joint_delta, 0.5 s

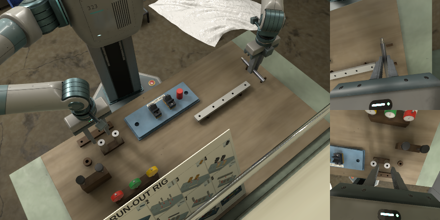R joints 111 46 -107 123 -80 80 -116, 501 -217 141, 0 0 -100, 16 -99 0, 45. L joints 80 78 -82 117 88 -90 41, 474 469 70, 0 0 -100, -5 100 0, 16. Torso joints 633. Base. Camera 959 -162 977, -46 20 -87, 45 89 -4

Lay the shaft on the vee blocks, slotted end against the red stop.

R502500501500503501499500 L542398490597519468475492 T498
